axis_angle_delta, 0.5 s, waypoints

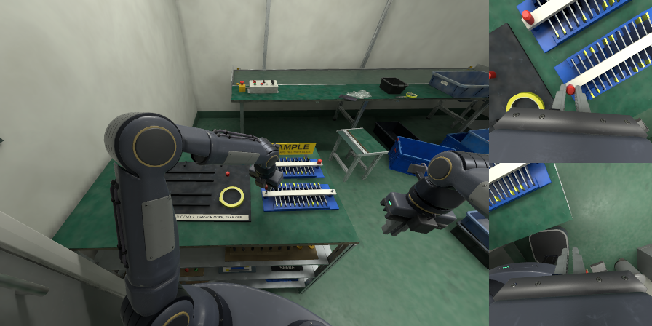R 352 -301 181, 0 0 -100, 0 -100 0, 8. L 496 39 81, 24 -9 -97, -35 -94 0, 17. Base. Camera 52 19 635, 69 17 -70, 24 -97 0

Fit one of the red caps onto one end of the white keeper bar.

right position: 0.0 0.0 0.0; rotation: -0.21 -0.86 -0.46 0.2; gripper: 0.9
left position: -0.1 0.0 -1.7; gripper: 0.0
base: 0.0 0.0 0.0
